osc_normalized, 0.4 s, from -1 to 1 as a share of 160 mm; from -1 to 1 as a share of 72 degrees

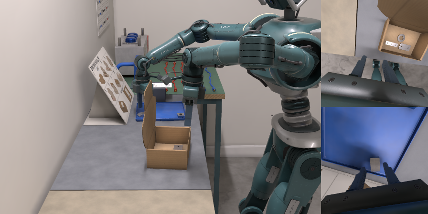R 567 -355 45, 0 0 -100, -54 84 0, 47. L 391 205 200, 9 -1 -100, -10 -100 0, 45. Base. Camera 464 1557 727, 1 -94 -34, -100 -1 -2

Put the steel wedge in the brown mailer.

[0.000, 0.001, -0.155, 0.001, 0.001, -0.108, 0.87, 0.000, 0.000, 0.000, 0.000, 0.000, 0.000, 0.19, 0.000, 0.000, 0.000]
